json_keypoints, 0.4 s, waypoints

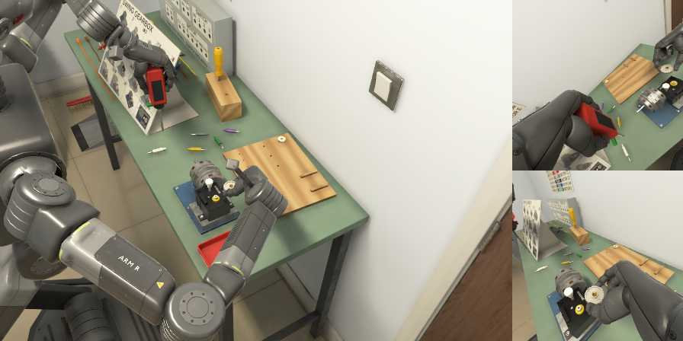R 439 -150 120, -36 56 -74, 84 54 0, 17, tips 16 24 125, 15 69 125, 7 45 63, -10 43 56, -22 42 51. L 364 117 285, 0 0 -100, -99 17 0, 36, tips 15 -20 124, 22 -70 125, 5 -71 125, -13 -68 121, -27 -67 109. Base. Camera 84 -839 992, 36 59 -72, 86 -50 3
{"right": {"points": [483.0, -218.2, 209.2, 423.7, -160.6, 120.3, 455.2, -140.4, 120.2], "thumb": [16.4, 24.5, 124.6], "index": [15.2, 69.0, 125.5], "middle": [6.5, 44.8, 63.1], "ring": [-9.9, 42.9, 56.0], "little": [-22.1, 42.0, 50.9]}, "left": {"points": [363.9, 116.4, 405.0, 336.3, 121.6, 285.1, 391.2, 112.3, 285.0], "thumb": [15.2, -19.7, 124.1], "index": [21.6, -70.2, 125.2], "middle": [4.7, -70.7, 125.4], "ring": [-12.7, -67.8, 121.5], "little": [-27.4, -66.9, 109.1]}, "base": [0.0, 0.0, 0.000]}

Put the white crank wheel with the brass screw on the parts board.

{"right": {"points": [553.3, -263.6, 176.2, 507.6, -196.4, 87.2, 527.4, -186.6, 87.2], "thumb": [20.5, 64.6, 107.5], "index": [21.5, 30.7, 108.2], "middle": [6.5, 44.3, 63.7], "ring": [-10.0, 43.0, 55.9], "little": [-21.5, 41.6, 50.9]}, "left": {"points": [364.6, 116.1, 405.9, 344.4, 120.1, 286.0, 384.5, 113.3, 285.9], "thumb": [17.4, -58.8, 110.1], "index": [20.1, -48.2, 118.2], "middle": [4.2, -58.5, 122.1], "ring": [-12.1, -62.7, 120.2], "little": [-27.3, -66.8, 109.1]}, "base": [-0.1, 0.2, 0.000]}
